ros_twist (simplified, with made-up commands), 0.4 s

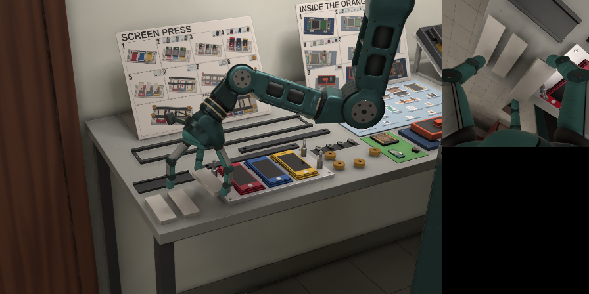R 418 180 923, 10 13 -99, -59 -79 -16, 118, tips 0 -66 152, 59 34 152, -59 34 152. Base. Camera -69 1199 1596, 35 -82 -46, -92 -39 1

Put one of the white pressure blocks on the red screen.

twist: {linear: {x: -0.051, y: -0.136, z: 0.095}, angular: {x: -0.02, y: 0.00, z: -0.08}}
gripper: {position: 0.103}
thumb: {thumb_x: 0.000, thumb_y: 0.000, thumb_z: 0.000}
index: {index_x: -0.004, index_y: -0.004, index_z: -0.001}
middle: {middle_x: 0.002, middle_y: -0.003, middle_z: 0.000}
cmd_vel: {linear: {x: 0.000, y: 0.000}, angular: {z: 0.000}}
